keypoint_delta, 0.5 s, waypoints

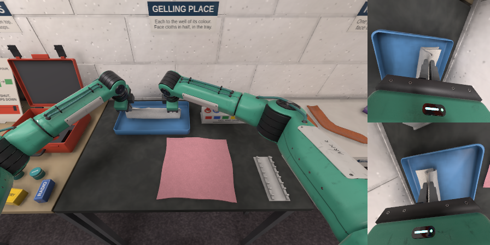R -47 512 619, 0 91 42, 0 42 -91, 4. L -261 511 622, -1 91 42, 0 -42 91, 4. Base. Head 0 44. Camera 1386, 0 70 71, 100 0 0

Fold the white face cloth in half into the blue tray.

R501541448500503495500499503 L502542447499503496499499504 B500500500 E500500
